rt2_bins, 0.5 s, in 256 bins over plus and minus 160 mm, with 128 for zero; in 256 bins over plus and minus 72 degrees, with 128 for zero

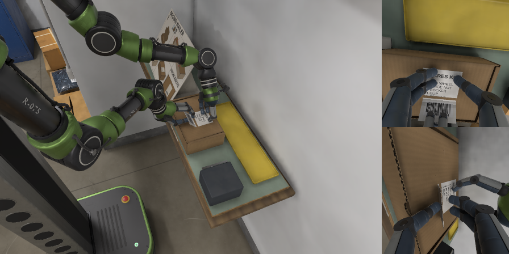R 508 64 120, 82 -1 -57, 57 3 82, 14, tips 0 -17 146, 12 14 146, -12 15 146. L 588 55 110, 1 0 -100, 0 -100 0, 29, tips 0 24 146, 12 -23 147, -12 -23 146. Base. Camera 250 -566 885, 25 58 -77, 93 -37 2

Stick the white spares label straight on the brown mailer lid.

0 115 128 133 128 128 128 228 128 130 127 128 128 128 128 128 128 128 128 128 128 128 128 187 128 128 128 128 127 128 128 128 128 128 128 128
